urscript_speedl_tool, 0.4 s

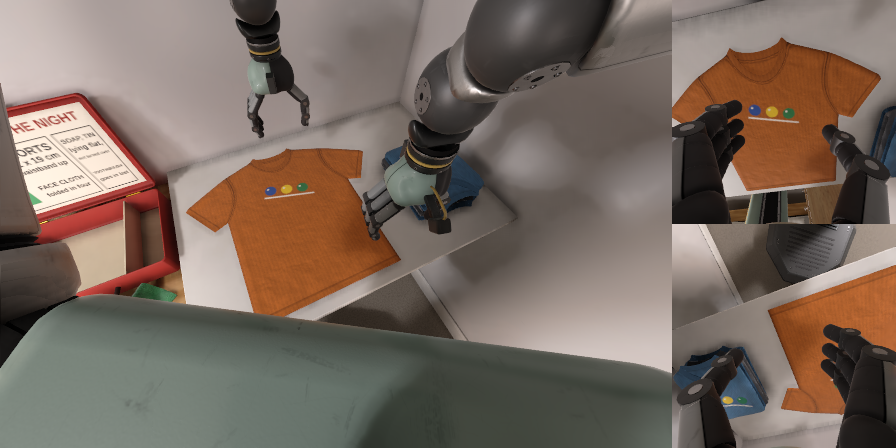R 119 366 227, 0 100 0, -98 0 -19, 92, tips 0 -58 145, 23 52 146, 0 52 146, -23 52 146. L -132 370 507, 1 100 -1, 98 -1 19, 92, tips 0 55 145, 23 -55 146, 0 -55 146, -23 -55 146. Base. Camera 551, 0 86 51, 100 0 0

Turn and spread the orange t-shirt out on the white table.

speedl(in_tool([0.006, 0.036, 0.089, 0.01, 0.01, -0.22]), a=5) # right
rq_move(100) # right
set_thumb([0.000, 0.016, 0.000]) # right
set_index([0.000, -0.014, 0.000]) # right
set_middle([0.000, -0.014, 0.000]) # right
set_ring([0.000, -0.014, 0.000]) # right
speedl(in_tool([0.054, 0.036, 0.084, 0.00, 0.01, -0.22]), a=5) # left
rq_move(101) # left
set_thumb([0.000, -0.015, 0.000]) # left
set_index([0.000, 0.014, 0.000]) # left
set_middle([0.000, 0.014, 0.000]) # left
set_ring([0.000, 0.014, 0.000]) # left
set_base([0.000, 0.000, 0.000])
